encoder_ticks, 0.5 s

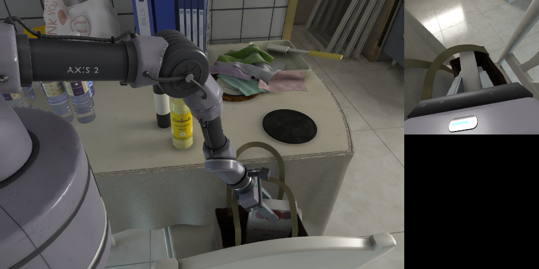R joints 24 97 70 -143 33 -23, 524 -318 674, 34 -52 -78, -84 -54 0, 36. Torso joints 255. Camera -29 -483 1450, 59 46 -66, 61 -79 0
2323,3152,2844,418,2424,1784,36,255

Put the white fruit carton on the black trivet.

2313,2997,3091,311,2508,1873,0,255
